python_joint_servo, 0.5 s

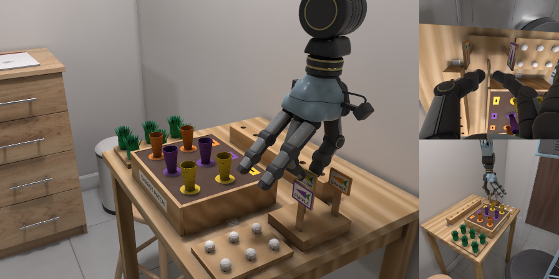R joints -27 68 -25 112 -102 -23 -73, 587 49 123, -5 -2 -100, -98 -21 5, 14, tips 0 -20 176, 30 125 157, 0 17 178, -30 125 157. Torso joints 813. Camera 217 -503 472, 28 87 -42, 95 -31 0
arm.servo_j([-0.478, 1.188, -0.428, 1.956, -1.782, -0.405, -1.267])
arm.gripper.move(0.014)
arm.move_thumb(0.000, -0.020, 0.176)
arm.move_index(0.030, 0.125, 0.157)
arm.move_middle(0.000, 0.017, 0.178)
arm.move_ring(-0.030, 0.125, 0.157)
torso.move(0.813)

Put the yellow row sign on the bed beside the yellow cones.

arm.servo_j([-0.465, 1.204, -0.411, 1.946, -1.760, -0.391, -1.290])
arm.gripper.move(0.001)
arm.move_thumb(0.000, -0.013, 0.176)
arm.move_middle(0.000, 0.010, 0.178)
